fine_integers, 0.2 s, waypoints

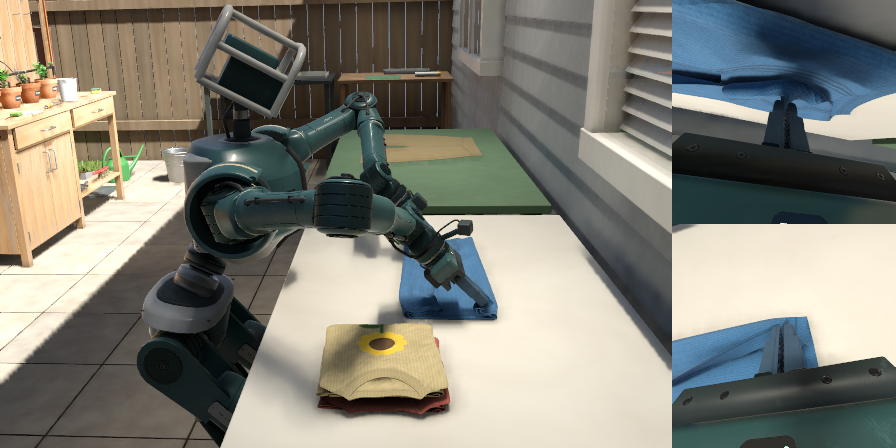R 519 -169 833, 70 0 -71, 0 -100 0, 3. L 451 163 845, 69 -1 -72, 1 100 -1, 3. Base. Camera 355 -1453 1387, -9 95 -30, 100 8 -3
51929,-16923,83345,-29048,-53,-11936,335,45054,16270,84455,118,23806,-126,345,0,0,0

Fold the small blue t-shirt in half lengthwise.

51872,-16931,83338,-28985,-46,-12057,162,44837,16289,84443,127,23678,-102,139,16,2,0
